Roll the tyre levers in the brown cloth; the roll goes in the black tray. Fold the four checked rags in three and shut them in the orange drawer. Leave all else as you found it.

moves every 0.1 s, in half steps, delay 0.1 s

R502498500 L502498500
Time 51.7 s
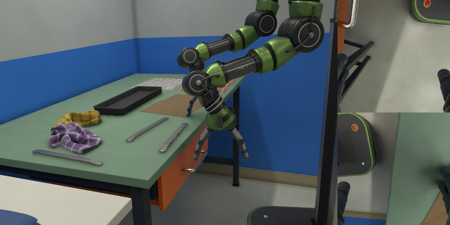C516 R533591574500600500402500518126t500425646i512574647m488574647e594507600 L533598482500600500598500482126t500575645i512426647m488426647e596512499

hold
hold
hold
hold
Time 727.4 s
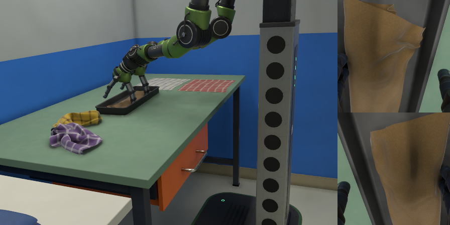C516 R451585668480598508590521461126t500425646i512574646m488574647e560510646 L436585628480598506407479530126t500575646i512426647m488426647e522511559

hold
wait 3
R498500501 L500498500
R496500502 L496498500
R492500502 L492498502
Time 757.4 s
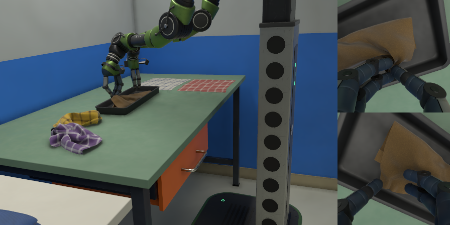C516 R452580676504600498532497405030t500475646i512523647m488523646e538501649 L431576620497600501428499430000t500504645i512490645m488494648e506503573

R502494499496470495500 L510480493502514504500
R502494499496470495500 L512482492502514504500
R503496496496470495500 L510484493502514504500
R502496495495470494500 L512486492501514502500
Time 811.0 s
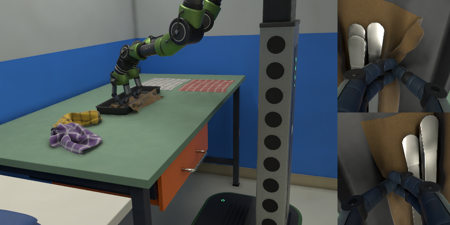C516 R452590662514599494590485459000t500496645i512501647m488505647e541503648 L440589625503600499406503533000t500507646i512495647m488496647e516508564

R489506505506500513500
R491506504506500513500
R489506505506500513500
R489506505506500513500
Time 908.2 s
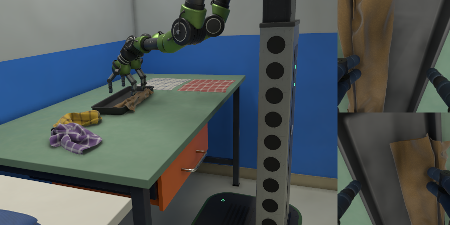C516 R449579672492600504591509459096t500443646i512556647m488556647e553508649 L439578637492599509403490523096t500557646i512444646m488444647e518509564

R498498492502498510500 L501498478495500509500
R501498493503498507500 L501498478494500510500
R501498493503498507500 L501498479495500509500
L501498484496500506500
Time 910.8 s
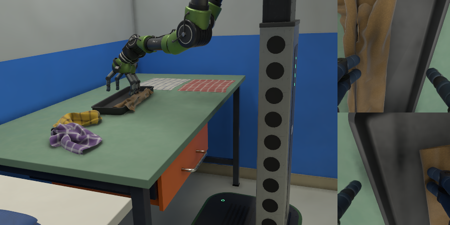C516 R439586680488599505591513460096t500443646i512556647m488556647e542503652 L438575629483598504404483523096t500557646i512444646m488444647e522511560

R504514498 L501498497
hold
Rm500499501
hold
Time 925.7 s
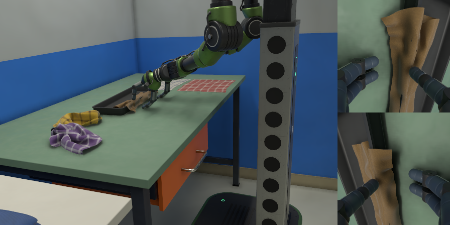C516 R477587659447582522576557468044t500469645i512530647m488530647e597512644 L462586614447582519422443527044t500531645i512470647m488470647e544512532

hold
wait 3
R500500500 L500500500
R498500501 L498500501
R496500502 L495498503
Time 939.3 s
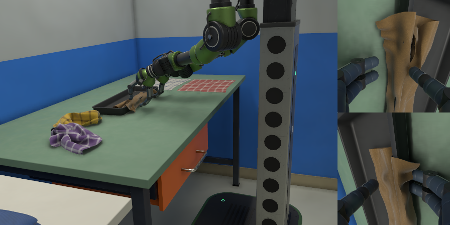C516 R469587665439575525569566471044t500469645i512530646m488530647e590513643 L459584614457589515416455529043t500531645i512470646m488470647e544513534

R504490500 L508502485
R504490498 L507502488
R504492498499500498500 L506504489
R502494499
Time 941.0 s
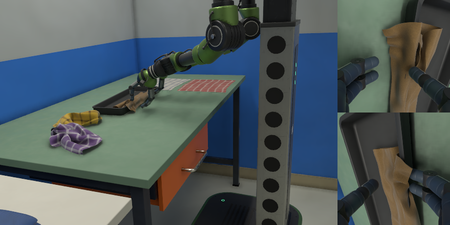C516 R470582666445580523574560469044t500469645i512530646m488530647e593513643 L460585611457589515416455529043t500531645i512470646m488470647e546512532

R502494499500500496500
hold
hold
hold
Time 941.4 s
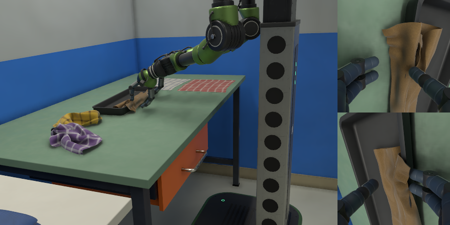C516 R470581666447582522575558468044t500469645i512530646m488530647e593513643 L460585611457589515416455529043t500531645i512470646m488470647e546512532

hold
R502500499498500496500t500504500i500497500m500496500
R504502498497500493500t500512500i500489500m500488500
R505504497496500491500t500512500i500489500m500488500
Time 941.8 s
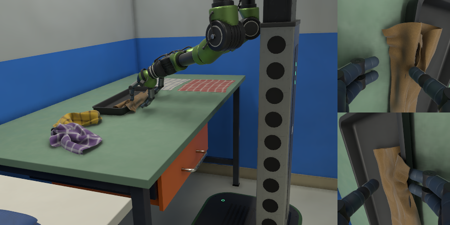C516 R470581666448582522576557468040t500471645i512529646m488528647e593513643 L460585611457589515416455529043t500531645i512470646m488470647e546512532

R505504497495500489500t500505500i500490500m500494500
R505504497495500489500t500504500i500496500m500495500
R505504497495500489500i500501500m500498499
R506504499495500489500t500508498i500497499m500494498
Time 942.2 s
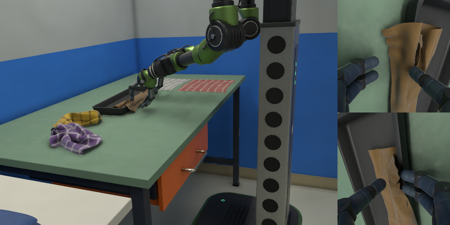C516 R471582665453586520579551467020t500481646i512518646m488519647e592513643 L460585611457589515416455529043t500531645i512470646m488470647e546512532

R506504499495500489500t500501500i500498500m500498500
R505504497495500489500t500504499i500497500m500497500
R505504497495500489500t500497501i500499501m500501501
hold
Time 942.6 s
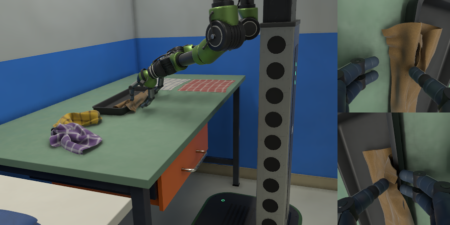C516 R472583665458589517582545465014t500485645i512516646m488515646e591513643 L460585611457589515416455529043t500531645i512470646m488470647e546512532

hold
R504500498t500499500
hold
hold
hold
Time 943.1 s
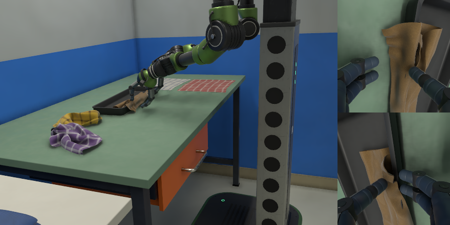C516 R472584665461590516583543465017t500482645i512516647m488516647e590513643 L460585611457589515416455529043t500531645i512470646m488470647e546512532

R503498501497500495500
R501496502497500488500
R499494503492500479500
R499494503489500472500
R499492503486500469500
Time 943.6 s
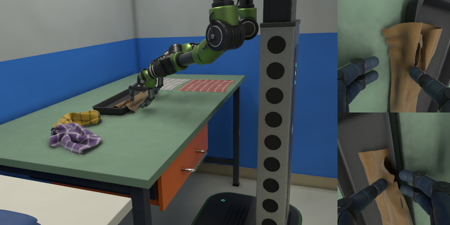C516 R472583665465593515585538464017t500482645i512516647m488516647e589513643 L460585611457589515416455529043t500531645i512470646m488470647e546512532

R498492501485500467500
R500492500486498471500
R500494500491498476500
hold
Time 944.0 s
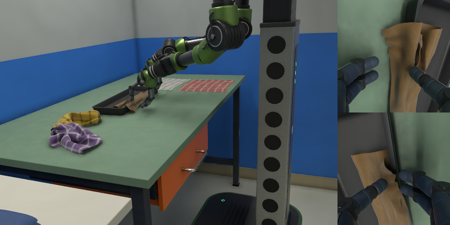C516 R472583666482598507590519461017t500482645i512516647m488516647e582513644 L460585611457589515416455529043t500531645i512470646m488470647e546512532

hold
R502498499499500498500
hold
hold
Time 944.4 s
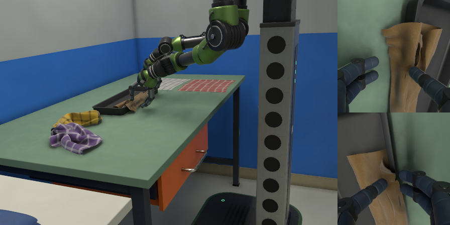C516 R472582666488599505592513462017t500482645i512516647m488516647e579513644 L460585611457589515416455529043t500531645i512470646m488470647e546512531

R498498501t500504500i500495500m500496500
R496498502t500505500m500495500
R495498503i500494500m500495500
R495498503t500505500i500494500m500495500
R495498503t500505500i500494500m500495500
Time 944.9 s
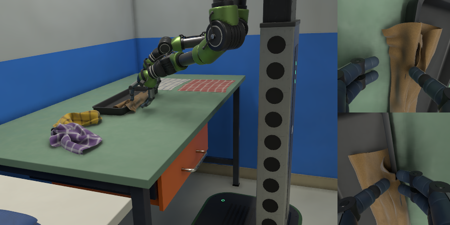C516 R472582666488599505592513462008t500486645i512512647m488512647e578513644 L460585611457589515416455529043t500531645i512470646m488470647e546512531

R495500503t500505500i500494500m500494500
R496500502t500505500i500494500m500494500
R496500502t500505500i500494499m500498499
Rt500505500i500495499 L500500500
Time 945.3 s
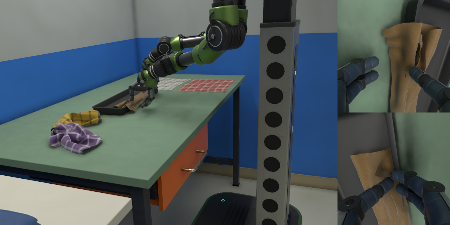C516 R471582666489599505592512462000t500492646i512505647m488509648e577513644 L460585611457589515416454529043t500531645i512470646m488470647e546512531

Rt500506500
R498500501t500505498i500495498m500494499
Rt500510494i500489495m500489496
Rt500515491i500485493m500484494
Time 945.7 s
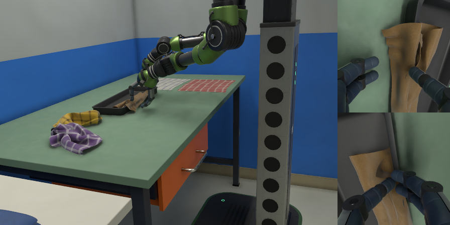C516 R470582667489599505592512462000t500494647i512505648m488509647e577513644 L460585611457589515416455529043t500531645i512470646m488470647e546512532

Rt500515492i500484493
hold
hold
hold
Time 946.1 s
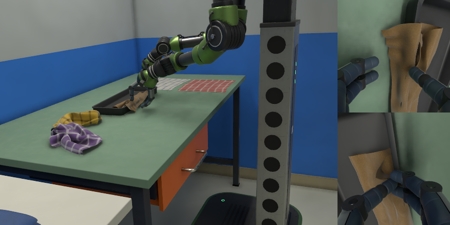C516 R470582667489599505592512462000t500496645i512504648m488502646e576513644 L460585611457589515416455529043t500531645i512470646m488470647e546512532

R504498498
R504496498
R504492498
R504488500
R506486499
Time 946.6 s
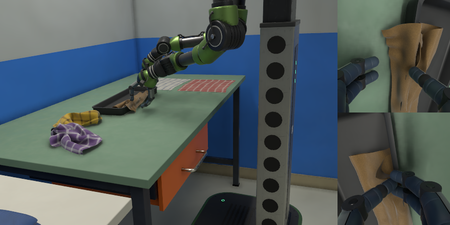C516 R470582667488599505592513462000t500496645i512503648m488502646e577513644 L460585611457589515416455529043t500531645i512470646m488470647e546512532

R507486501
R507486501
R507486501
R507488501
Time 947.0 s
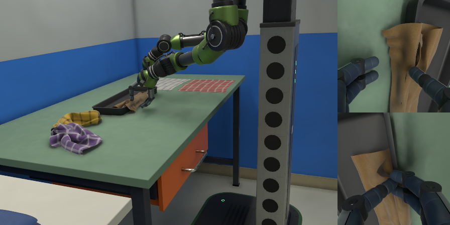C516 R471579667488599505592513462000t500496645i512503648m488502646e578513644 L460585611457589515416455529043t500531645i512470646m488470647e546512532

R507488501
R507488501
hold
hold
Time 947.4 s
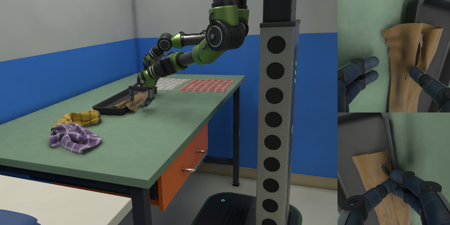C516 R472578667488599505592513462000t500496645i512503648m488502646e579513644 L460585611457589515416455529043t500531645i512470646m488470647e546512532

R502496499
hold
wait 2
L497496499499500498500
L495494498499500494500
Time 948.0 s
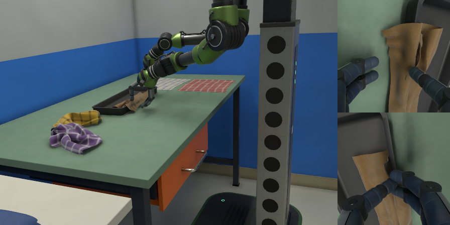C516 R472577667488599505592513462000t500496645i512503648m488502646e579513644 L460585611457589515416455529043t500531645i512470646m488470647e546512532

L488492497498500490500
L483490497497500488500
L479490499497500488500
L478492499497500488500
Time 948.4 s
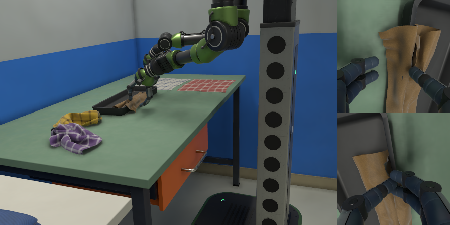C516 R472577667488599505592513462000t500496645i512503648m488502646e579513644 L458584610462591514414459530043t500531645i512470646m488470647e545512533

L478496501
L478498501497500493500
L481504502
L484506503498500496500
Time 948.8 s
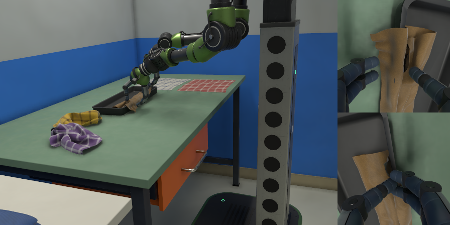C516 R472577667488599505592513462000t500496645i512503648m488502646e579513644 L454583611467593512412464531043t500531645i512470646m488470647e544513536

L490510502
L494510501
hold
L500502500
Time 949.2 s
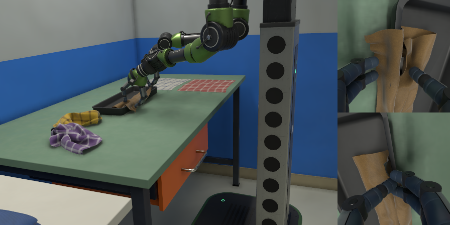C516 R472577667488599505592513462000t500496645i512503648m488502646e579513644 L452585611468594512411466531043t500531645i512470646m488470647e542513538

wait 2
L502500499
L502502499
L502504499
L502504499
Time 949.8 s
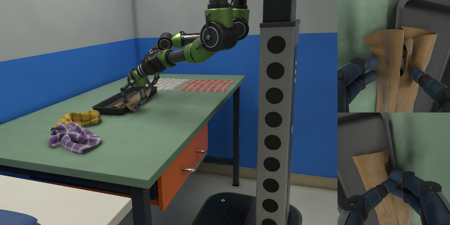C516 R472577667488599505592513462000t500496645i512503648m488502646e579513644 L452586611468594512411466531043t500531645i512470646m488470647e542513538

L504504498
L504506498
L504506498
L502506499
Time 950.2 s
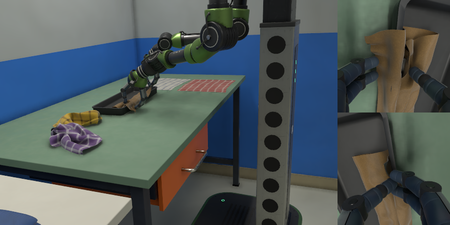C516 R472577667488599505592513462000t500496645i512503648m488502646e579513644 L453587611468594512411466531043t500531645i512470646m488470647e542513538

L502506499
L502506499
L504504498
hold
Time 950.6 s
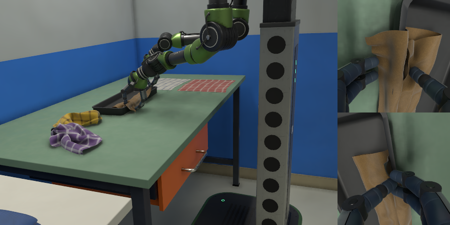C516 R472577667488599505592513462000t500496645i512503648m488502646e579513644 L453588611468594512411466531043t500531645i512470646m488470647e542513539

hold
L502500499
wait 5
L504500498
L507500497499500498500t500501500
L511500495498500496500
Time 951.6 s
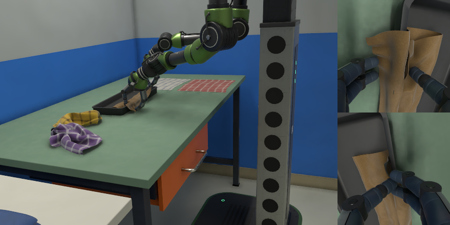C516 R472577667488599505592513462000t500496645i512503648m488502646e579513644 L453588611468594512411466531043t500531645i512470646m488470647e542513539

L515500495497500495500
L515500495497500495500
Lt500499500
hold
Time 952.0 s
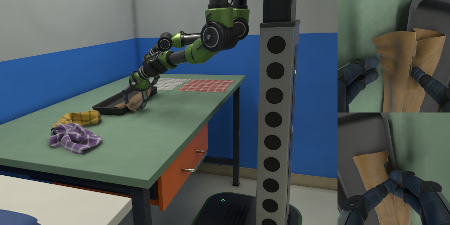C516 R472577667488599505592513462000t500496645i512503648m488502646e579513644 L455588610470595511410468531045t500532645i512470646m488470647e542513538

L504500498t500498500
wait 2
Lt500498500
hold
R502498499 L502496499t500498500
R502496499 L502492499t500498500
R503494501 L504484503501500502500t500498500
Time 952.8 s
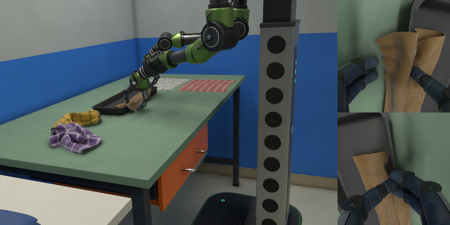C516 R472577667488599505592513462000t500496645i512503648m488502646e579513644 L455588610471595510410469531044t500531646i512470646m488470647e542513538

R503492501 L507476510503500505500t500499500
R503492501 L517476523503500512500t500501500
R503492501 L525480535507500519500
R501494502 L529486544508500523500
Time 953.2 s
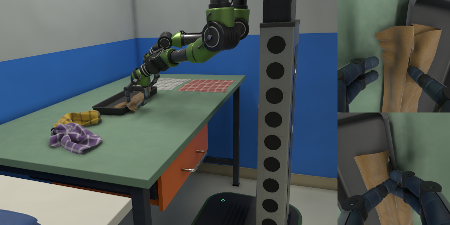C516 R472576667488599505592513462000t500496645i512503648m488502646e580513644 L457585612467594511411465531043t500530646i512470646m488470647e543513537

R501494502 L531490547510500526500
R501494502 L531494552510500526500
R500494500 L527500553511500528500
R500494500 L526506554511500528500
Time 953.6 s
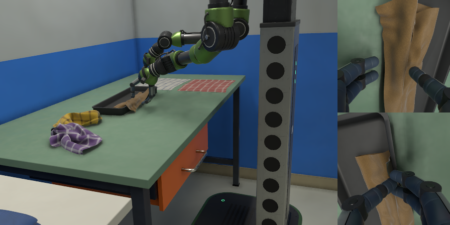C516 R472575668488599505592513462000t500496645i512503648m488502646e579513644 L461583620454587516417452528044t500531646i512470646m488470647e542513536

R500494500 L522510552510502526500
R501494502 L519510546508502523500
R501494502 L515508537507502519500
L511506528504500514500
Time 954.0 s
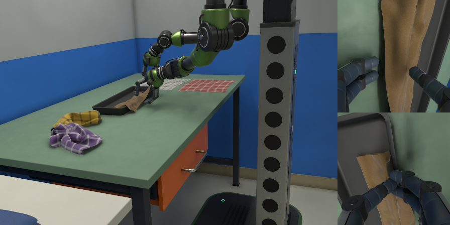C516 R472575668488599505592513462000t500496645i512503648m488502646e579513644 L464585628442579520425439526044t500531646i512470646m488470647e539513540

R502496499 L509502518504500509500
hold
hold
hold
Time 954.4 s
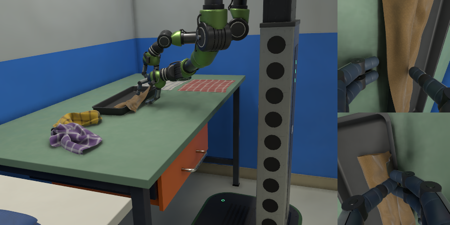C516 R472574668488599505592513462000t500496645i512503648m488502646e579513644 L465585631438576522429434525044t500531646i512470646m488470647e537513543

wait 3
L499500498
L496500495
L493500494
L489500492
L489500492
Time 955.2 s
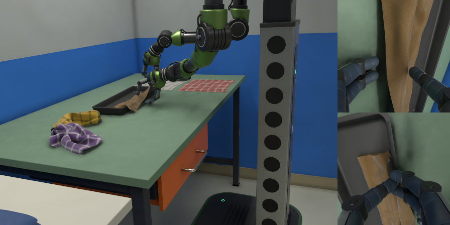C516 R472574668488599505592513462000t500496645i512503648m488502646e579513644 L464585631438576522429434525044t500531646i512470646m488470647e537513543

L489502492
L489500492
L489500490
L489500490
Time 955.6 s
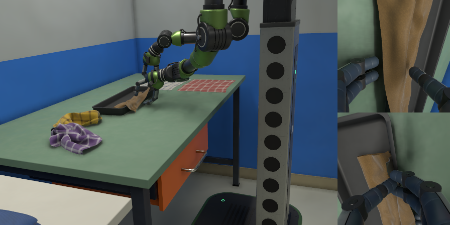C516 R472574668488599505592513462000t500496645i512503648m488502646e579513644 L463586630438576522429435525044t500531646i512470646m488470647e538513543

L489500490
L490500489
L490500489
L490500489
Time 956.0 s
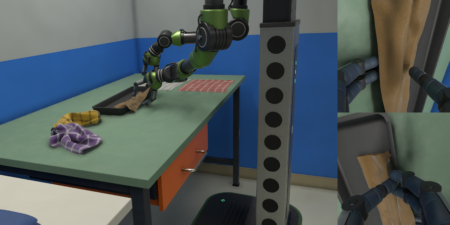C516 R472574668488599505592513462000t500496645i512503648m488502646e579513644 L460586628438576522429435525044t500531646i512470646m488470647e538513542

L490500489
L490500489
L491500486
L491500486
